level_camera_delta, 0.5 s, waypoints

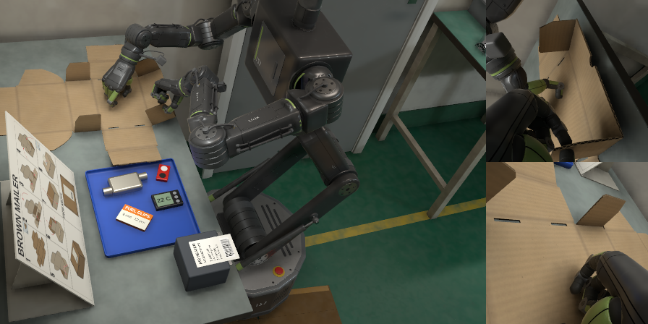R -157 1315 1384, -2 100 1, -47 0 -88, 21, tips 16 21 105, 17 72 106, 6 44 72, -10 41 64, -21 39 58. L -21 1243 1302, -35 91 -22, 52 0 -85, 0, tips 16 -36 106, 19 -51 108, 6 -43 69, -10 -40 61, -21 -40 55. Base. Camera 2112, 14 73 66, 98 -19 0

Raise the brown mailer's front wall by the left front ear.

R502514499499499499504t500498502i499503502m500500499r500500500l500500499 L437500480500499500501t503488494i502510492m500500497r500499497l500499497 B500500500
